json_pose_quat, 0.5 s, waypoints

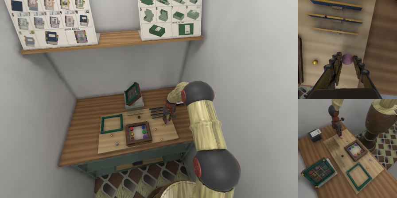R 650 107 79, 0 0 -100, 47 -89 0, 32. Base. Camera 60 201 989, 67 8 -74, 12 -99 0
{"arm": {"position": [0.650, 0.107, 0.079], "rotation": [0.001, 0.971, 0.240, 0.000], "gripper": 0.032}, "base": [0.000, 0.000, 0.000]}

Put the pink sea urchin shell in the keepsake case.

{"arm": {"position": [0.589, 0.287, 0.100], "rotation": [0.000, 0.971, 0.240, -0.003], "gripper": 0.027}}
